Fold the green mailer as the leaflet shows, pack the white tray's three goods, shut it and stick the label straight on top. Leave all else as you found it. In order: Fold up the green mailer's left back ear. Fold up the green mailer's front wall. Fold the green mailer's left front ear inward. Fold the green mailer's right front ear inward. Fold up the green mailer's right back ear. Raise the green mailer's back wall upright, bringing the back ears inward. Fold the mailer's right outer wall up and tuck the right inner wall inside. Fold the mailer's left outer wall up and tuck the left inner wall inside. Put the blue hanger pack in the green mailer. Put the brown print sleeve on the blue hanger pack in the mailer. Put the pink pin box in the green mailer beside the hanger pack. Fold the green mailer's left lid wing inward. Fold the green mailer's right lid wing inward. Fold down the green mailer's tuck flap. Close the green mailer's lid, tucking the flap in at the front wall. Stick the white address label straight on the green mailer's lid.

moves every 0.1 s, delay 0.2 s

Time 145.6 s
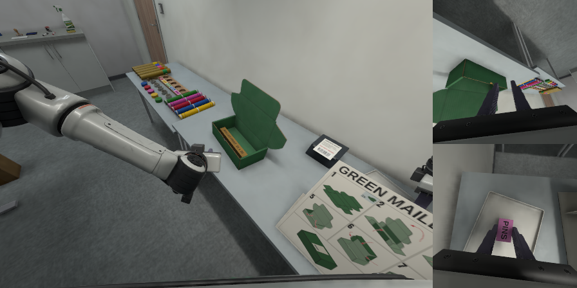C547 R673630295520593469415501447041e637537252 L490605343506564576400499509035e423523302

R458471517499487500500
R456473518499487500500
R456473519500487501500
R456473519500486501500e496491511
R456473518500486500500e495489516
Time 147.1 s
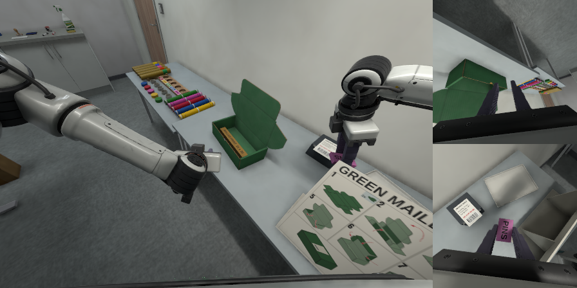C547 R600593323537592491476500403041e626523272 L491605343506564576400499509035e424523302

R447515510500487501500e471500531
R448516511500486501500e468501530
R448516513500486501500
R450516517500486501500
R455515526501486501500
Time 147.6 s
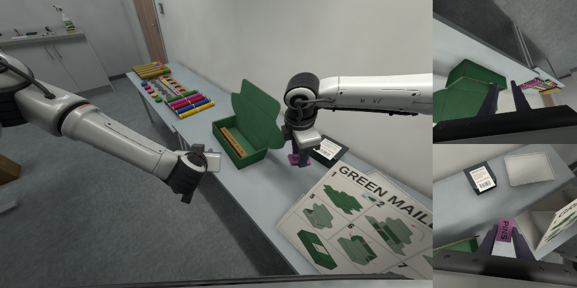C547 R571601329538593501502500400041e611522290 L490605343506564576400499509035e423522302

R462516536501486501500
R472515545501487500500
R480513551501488500500
R485513554501488501500
R487512552501488501500
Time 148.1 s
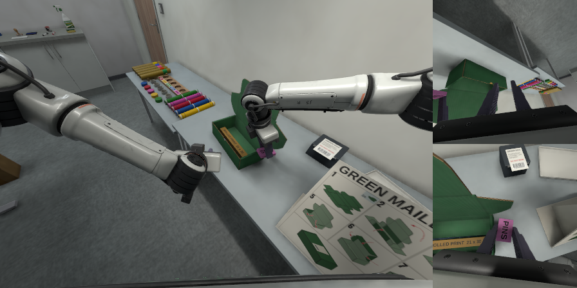C547 R550609347536593510527500404041e590527303 L491605343506564576400499509035e423522302

R490510544501490500500
R493507533501493500500
R497504520502496500500
R500501510
hold
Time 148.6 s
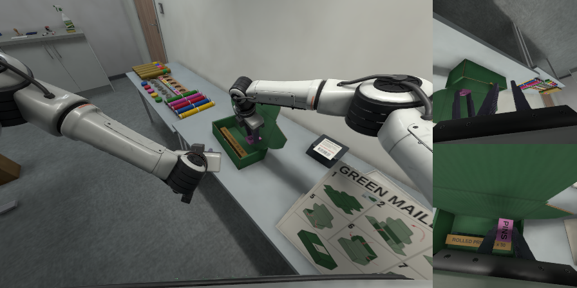C547 R543615370533593515543500410041e573534308 L491605343506564576400499509035e424522302

R501500501500500500500
hold
hold
R500512500 L486495502
R500525500 L472490504
R500536500 L461487506
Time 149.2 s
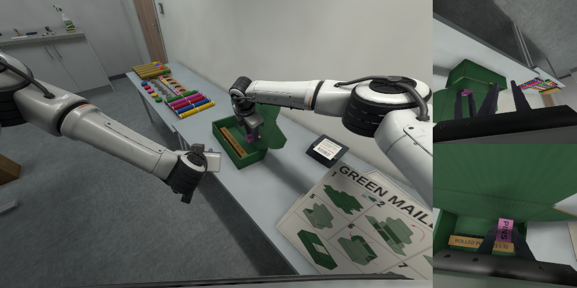C547 R543615371533593517544501410041e572534308 L491605343506564576400499509035e423522302

R500541500 L455485507
R500538500 L452484508
R499529500 L452484507e447499465
R500518501 L452484507e446512460
R500509500500500500510 L451484507e449514455
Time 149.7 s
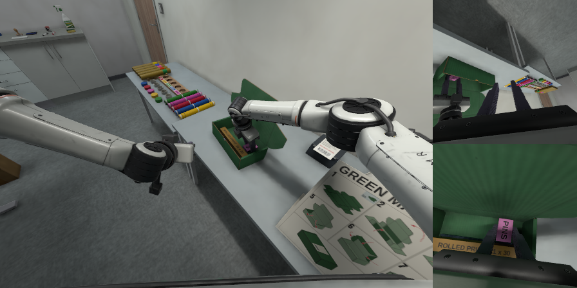C547 R543634371534593516544500410041e568545308 L469598346506564576400499509035e401516291

R500503500500500500507 L452484508e456513453
R500498500 L454484508e464512454
R500484500 L460487506
R500469500 L469489505
R500458498 L484494502
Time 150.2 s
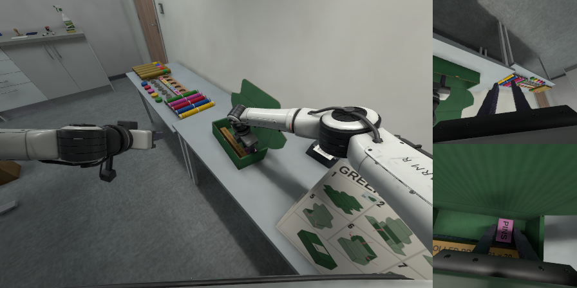C547 R544639371534593517544500410048e566548307 L444590350506565576400499509035e376522267

R501453494e516469500 L495498501
R501461478e523470497
R502473461e530474494 L500500500
R502481452
R502484449499500500500
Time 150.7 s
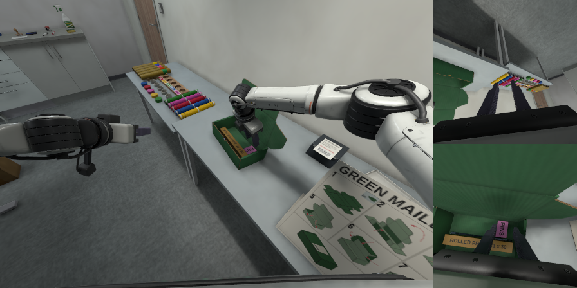C547 R544618367533593517544501410048e575534307 L435587351506565576400499509035e371523259

R501485449
R502486450
R502488458
R501491470
R500496482
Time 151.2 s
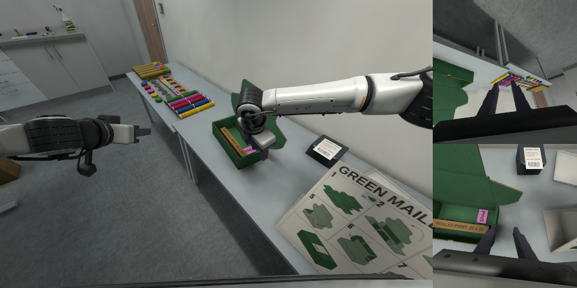C547 R544608340533593518544502410048e590525303 L435587351506564576400499509035e371523259

R500499492
R500500497
hold
hold
hold
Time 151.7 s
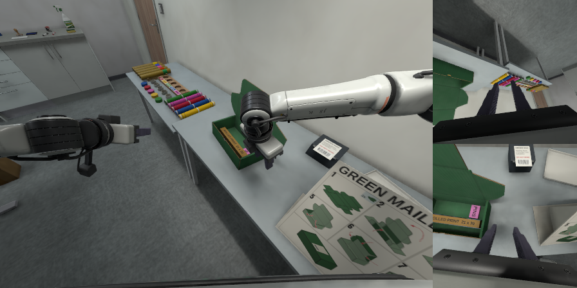C547 R545606331533593517544501410048e593524301 L435587351506564576400499509035e371523259

hold
hold
R500501500
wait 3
B500500503
B501500512
B501500525
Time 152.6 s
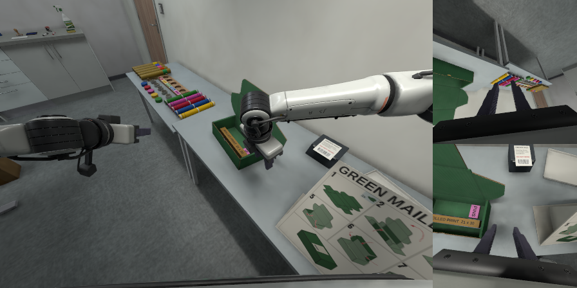C547 R545606331533593517544500410048e592524301 L435587351506564576400499509035e371523259

R499500501 L499500500 B502500538
L498500499 B503500549
R498500500 B503500559
B503500566
B504500571
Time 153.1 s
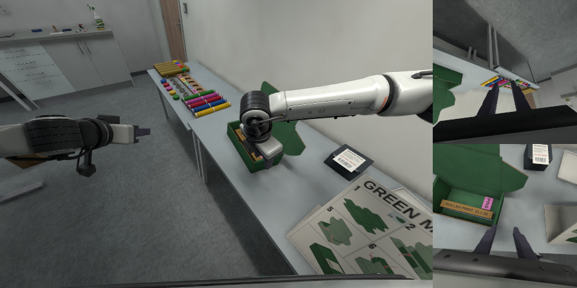C547 R544606331533593517544500410048e594524299 L435587351506565576400499509035e372523261

L499500500 B504501574
B504501575
B504500572
B503500568
B503500561
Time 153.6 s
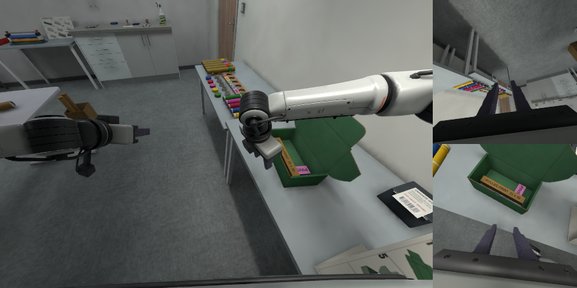C547 R544606331533593517544500410048e594524299 L435587351506564576400499509035e372524262

B503500553
L501500500 B502500542
R501500500 B501500530
B501500517
R502500500 L502500501 B502500506
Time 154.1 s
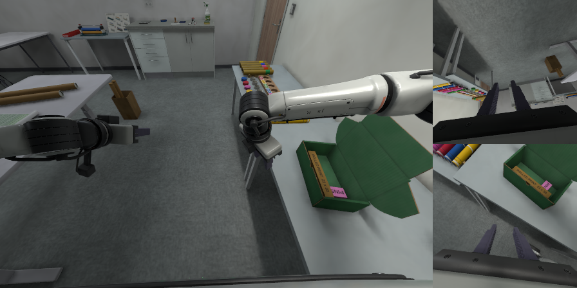C547 R544606331534593517544500410048e593524300 L435587351506564576400499509035e372524260

B506500500
B513500498
B521500498
B529500498
B537500498
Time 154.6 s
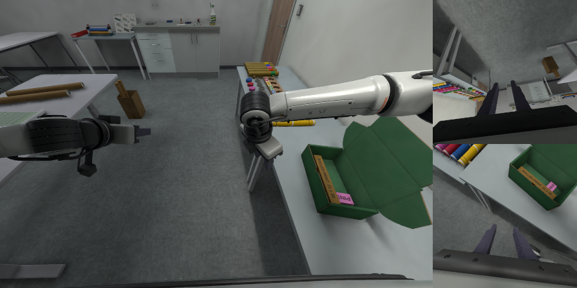C547 R545606331533593517544501410048e592524301 L435587351506564576400499509035e371524258

B543500497
B549500497
B554500497
B559500496
B563500496
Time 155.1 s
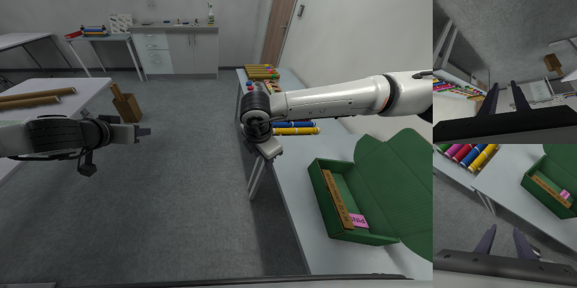C547 R545606331533593517544501410048e592524299 L435587351506564576400499509035e372523256

B566500496
B568499496
B570499495
B571500495
B571500495
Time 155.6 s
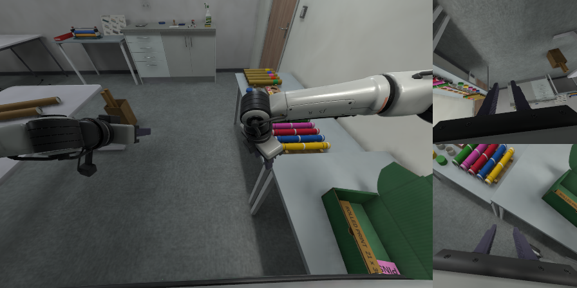C547 R545606331533593517544500410048e592524298 L435587351506565576400499509035e372523255

B569500496
B567500496
B564500496
B560499496
B556499496
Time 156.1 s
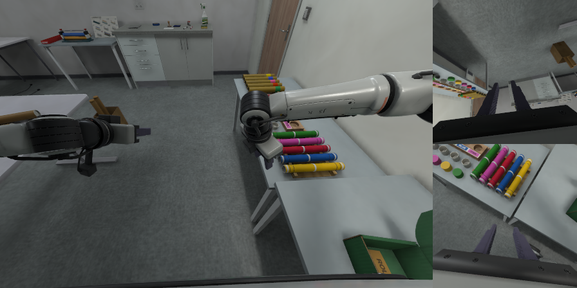C547 R545606331533593517544500410048e592524298 L435587351506565576400499509035e371523255

L500499499 B551500497
B545500497
B538500497
B531500498
B524500499
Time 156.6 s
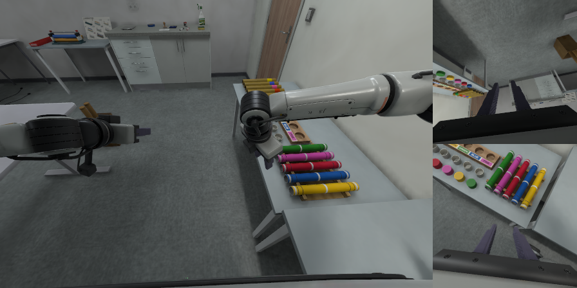C547 R545606331533593517544500410048e593524301 L435587351506565576400499509035e372523259

B516500499
B508500499
B502500498
B500500495
B499500489
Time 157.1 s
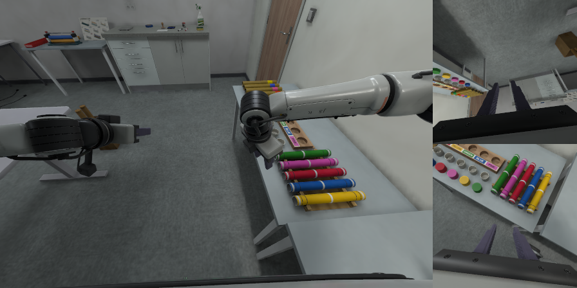C547 R545606331533593517544500410048e592524301 L435587351506565576400499509035e371523259

B500500482
R500500500 B500500476
L501500500 B500500470
R501500500 B499500465
B499500459
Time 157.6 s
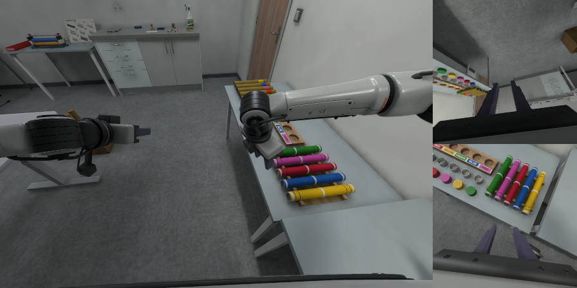C547 R545606331533593517544500410048e591524302 L435587351506565576400499509035e371523257

L501500500 B499500454
L501500501 B499500449
B498500444
R500500499 B498500440
B498500436
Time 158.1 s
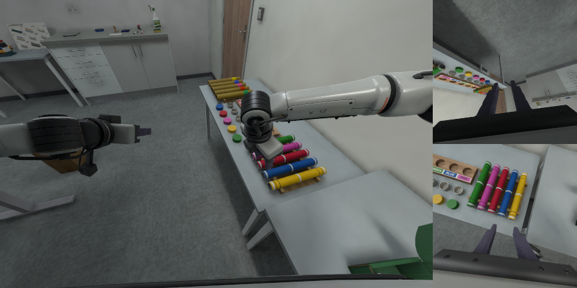C547 R545606331533593517544500410048e591524303 L436587351506565576400499509035e371523257

B498500432
B498500428
R501500500 B498501425
B498501422
L500500500 B498500420
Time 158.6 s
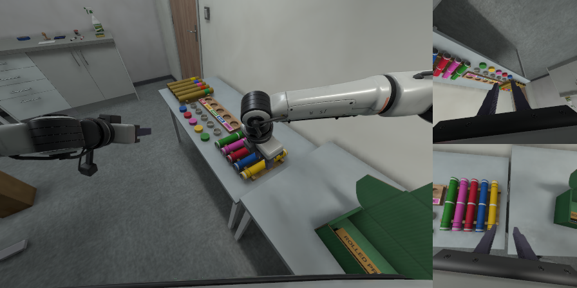C547 R545606331533593517544501410048e590524304 L436587351506565576400499509035e371523256

B498500419
B497500417
B497500416
B498500416
L501500500 B498500416
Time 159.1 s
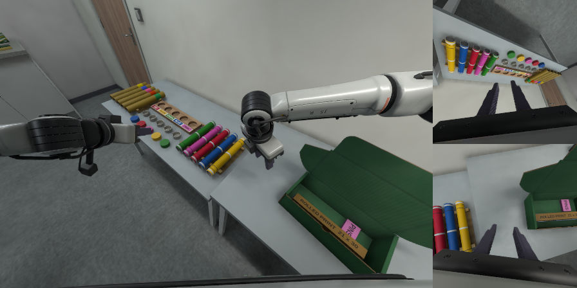C547 R545606331533593517544501410048e593524301 L436587351506565576400499509035e372523259

R500500500 B498500416
B498500416
B497500418
B497500420
B498501422
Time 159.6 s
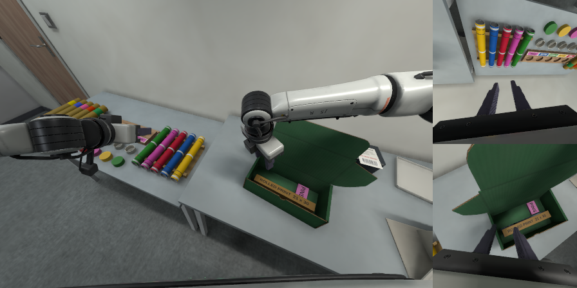C547 R545606331533593517544501410048e590524304 L436587352506565576400499509035e370523256

B498501424
L499500500 B498500427
B498500430
R500500500 B498500434
B498500438
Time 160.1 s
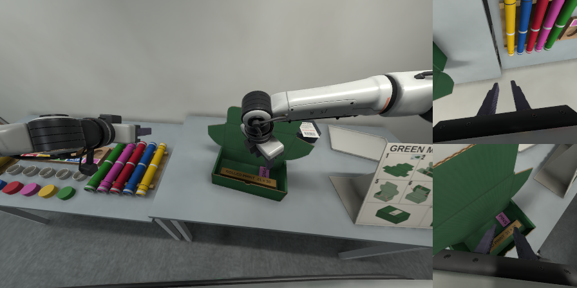C547 R545606331533593517544501410048e591524304 L436587352506565576400499509035e371523256

B499500443
B499500447
B499500452
L499500499 B499500457
R499500500 B499500463
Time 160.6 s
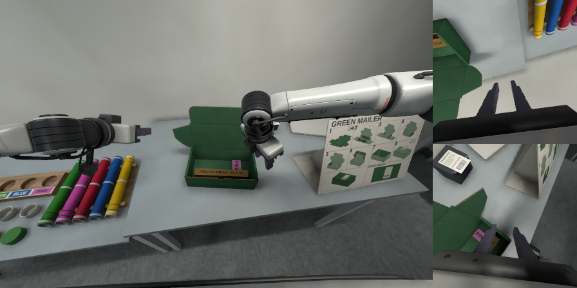C547 R545606331533593517544501410048e591524303 L436587351506565576400499509035e371523257

B499500468
B499500474
B499500480
B499500486
R499500500 L499500500 B500500492
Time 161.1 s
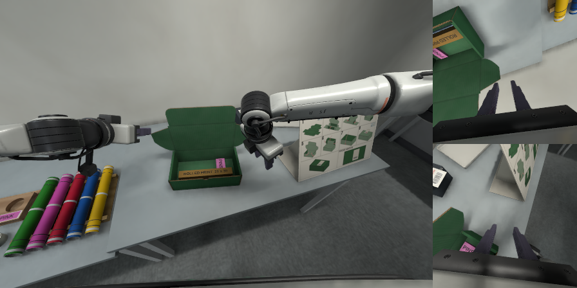C547 R545606331533593517544500410048e592524302 L435587351506565576400499509035e371523258

hold
L499500500
hold
hold
hold
